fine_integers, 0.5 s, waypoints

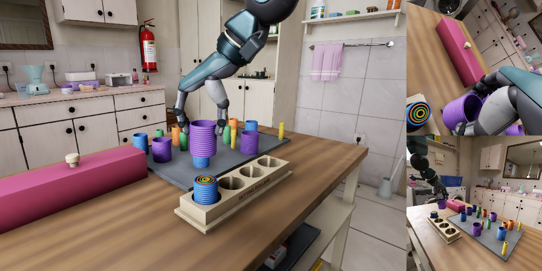R 470 131 151, 6 -11 -99, 90 43 0, 47, tips 15 15 124, 24 77 125, 6 77 125. Camera 138 417 274, 72 -62 -30, -66 -75 -2
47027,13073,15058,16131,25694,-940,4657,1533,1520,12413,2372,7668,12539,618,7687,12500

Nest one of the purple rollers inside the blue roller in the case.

42643,16465,14307,14838,26527,-918,3207,1613,2321,12346,2327,7329,12489,623,7340,12447
